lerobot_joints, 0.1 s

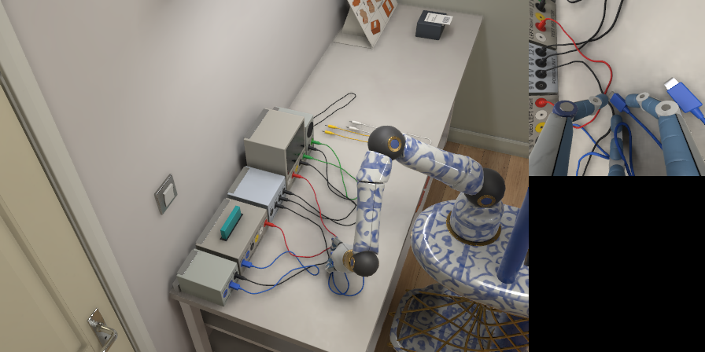R joints -17 54 48 115 97 -82 160, 422 219 841, 49 -49 -72, -51 51 -69, 29, tips 0 -23 147, 20 11 146, -20 11 146. Torso joints 512. Base. Camera 68 1230 2287, 35 -61 -71, -90 -43 -8
{"j1.pos": -17.0, "j2.pos": 53.8, "j3.pos": 47.7, "j4.pos": 114.5, "j5.pos": 96.7, "j6.pos": -82.3, "j7.pos": 160.0, "grip.pos": 21, "thumb_x.pos": 0.0, "thumb_y.pos": -22.5, "thumb_z.pos": 147.0, "index_x.pos": 19.6, "index_y.pos": 11.4, "index_z.pos": 146.1, "middle_x.pos": -19.8, "middle_y.pos": 11.0, "middle_z.pos": 146.2, "t1.pos": 511.9, "forward.pos": 0.0, "left.pos": 0.0, "turn_left.pos": 0.0}

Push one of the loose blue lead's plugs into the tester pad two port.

{"j1.pos": -16.6, "j2.pos": 53.9, "j3.pos": 47.2, "j4.pos": 114.7, "j5.pos": 96.0, "j6.pos": -81.8, "j7.pos": 160.0, "grip.pos": 21, "thumb_x.pos": 0.0, "thumb_y.pos": -22.6, "thumb_z.pos": 146.1, "index_x.pos": 20.5, "index_y.pos": 11.6, "index_z.pos": 146.1, "middle_x.pos": -19.9, "middle_y.pos": 11.1, "middle_z.pos": 146.2, "t1.pos": 511.9, "forward.pos": 0.1, "left.pos": 0.0, "turn_left.pos": 0.0}
